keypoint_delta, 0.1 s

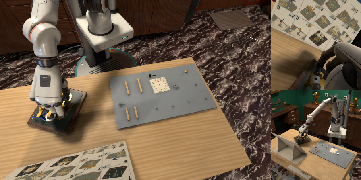R -265 594 251, 0 100 0, -4 0 -100, 6, tips 18 46 155, 30 84 156, 9 63 102, -14 59 90, -31 58 82. Base. Camera 661, 4 87 49, 100 -5 0

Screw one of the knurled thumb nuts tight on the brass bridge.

R500500500500501494501501507t508505498i497497498m500500500r500499500l501500500
